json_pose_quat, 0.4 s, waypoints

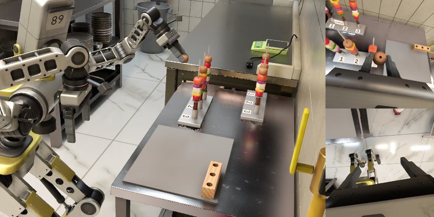R 279 -292 276, 0 0 -100, 0 -100 0, 110. L 513 293 291, 69 -15 -71, -21 -98 0, 34. Base. Camera 603 -1158 812, -10 88 -46, 99 14 5
{"right": {"position": [0.279, -0.292, 0.276], "rotation": [0.000, 1.000, 0.000, 0.000], "gripper": 0.110}, "left": {"position": [0.513, 0.293, 0.291], "rotation": [0.040, 0.919, -0.095, 0.380], "gripper": 0.034}, "base": [0.000, 0.000, 0.000]}

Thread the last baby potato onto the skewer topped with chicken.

{"left": {"position": [0.537, 0.314, 0.319], "rotation": [0.031, 0.922, -0.074, 0.380], "gripper": 0.029}}
